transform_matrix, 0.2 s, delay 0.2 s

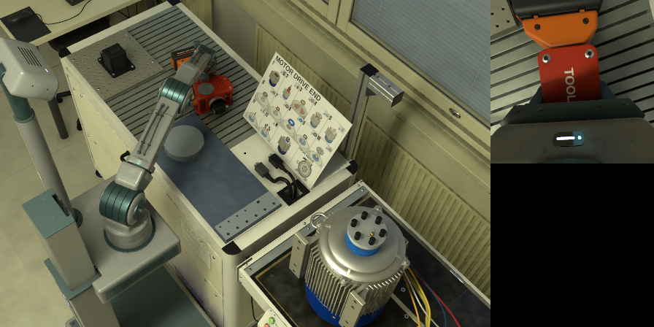R 668 462 37, 11 38 -92, 96 -27 0, 76. Base. Camera -274 -964 1798, 38 45 -81, 78 -62 2
matrix: 0.250 0.962 0.113 0.668 0.883 -0.274 0.380 0.462 0.396 0.005 -0.918 0.037; gripper: 0.076
base: 0.000 0.000 0.000

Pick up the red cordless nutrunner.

matrix: 0.250 0.960 0.131 0.668 0.882 -0.281 0.378 0.457 0.400 0.021 -0.916 0.123; gripper: 0.066
base: 0.000 0.000 0.001
